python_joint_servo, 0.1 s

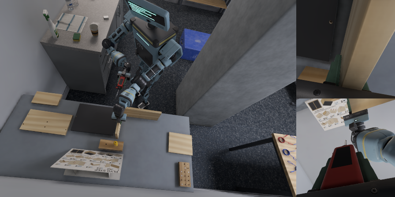R joints 68 12 -96 106 -41 -57 -82, 443 145 1015, 77 64 3, -64 77 6, 42. L joints 69 -4 37 49 144 88 21, 625 386 874, 11 12 -99, -72 70 0, 18. Torso joints 494. Base. Camera 824 739 2058, -41 -29 -87, -77 62 15
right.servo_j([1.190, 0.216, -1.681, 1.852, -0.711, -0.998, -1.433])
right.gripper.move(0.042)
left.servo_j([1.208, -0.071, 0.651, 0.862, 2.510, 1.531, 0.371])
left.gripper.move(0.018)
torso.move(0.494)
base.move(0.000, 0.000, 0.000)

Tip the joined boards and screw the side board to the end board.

right.servo_j([1.232, 0.218, -1.643, 1.906, -0.626, -1.021, -1.485])
right.gripper.move(0.032)
left.servo_j([1.198, -0.061, 0.614, 0.868, 2.542, 1.541, 0.382])
left.gripper.move(0.000)
